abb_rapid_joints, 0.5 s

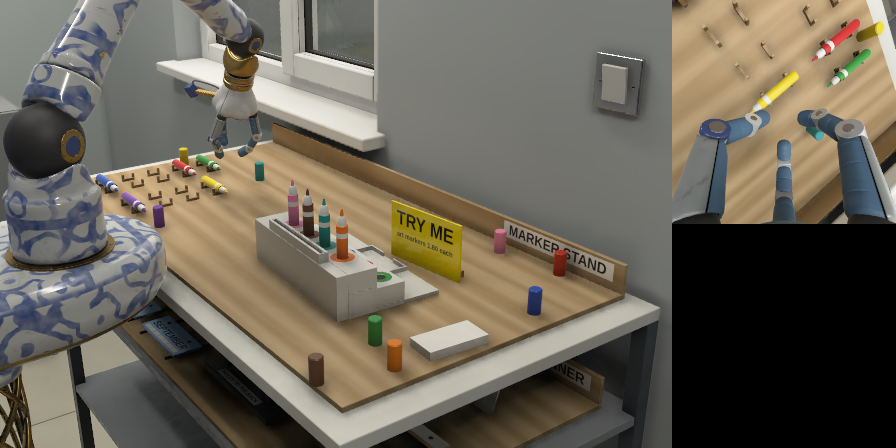R joints -29 38 -3 90 28 48 -15, 516 316 110, -2 34 -94, 92 37 11, 38, tips 0 -27 147, 23 13 146, -24 14 147. Torso joints 584. Base. Camera -270 -1221 612, 53 77 -37, 82 -57 -2
MoveAbsJ [-28.9,38.3,-3.4,89.6,28.3,47.6,-14.9], vmax, fine, tool0;
g_MoveTo 37.7;
Set_thumb [0.0,-27.0,147.0];
Set_index [22.9,13.1,146.3];
Set_middle [-23.6,13.6,146.8];
Set_torso [584.0];
Set_base [0.0,0.0,0.0];

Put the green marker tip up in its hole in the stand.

MoveAbsJ [-23.9,50.8,10.7,78.2,40.3,38.4,-27.4], vmax, fine, tool0;
Set_thumb [0.0,-27.1,147.0];
Set_index [22.2,12.8,146.1];
Set_middle [-23.5,13.5,146.9];
Set_base [-0.1,-0.1,0.0];
